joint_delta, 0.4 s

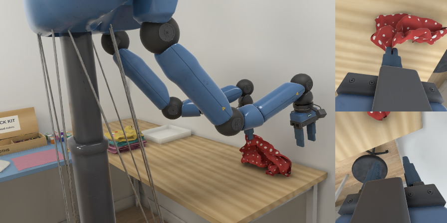R joints 4 31 82 3 -103 -95, 643 -246 984, 17 3 -99, 99 2 17, 51. L joints -24 30 78 -3 -103 31, 585 6 952, 10 2 -99, 13 -99 0, 2. Torso joints 743. Base. Camera -304 -1041 1368, 42 88 -20, 89 -44 -7

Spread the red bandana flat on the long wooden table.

R500497488500514500500 L500499486500515501498 T537 B500500500
